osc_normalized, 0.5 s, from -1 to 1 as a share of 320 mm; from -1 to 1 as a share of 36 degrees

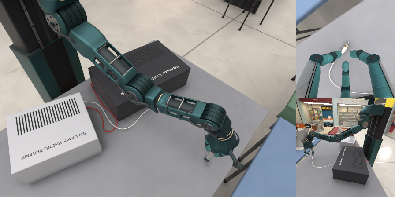R 706 -11 866, 0 0 -100, -95 -30 0, 25, tips 0 -21 152, 18 10 153, -18 10 153. Base. Camera 606 -399 1563, -27 55 -79, 86 50 6

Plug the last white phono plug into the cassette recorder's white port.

[-0.002, -0.001, -0.057, 0.014, 0.001, 0.014, 0.67, 0.000, 0.000, 0.000, 0.000, 0.000, 0.000, 0.000, 0.000, 0.000, 0.000, 0.000, 0.000]
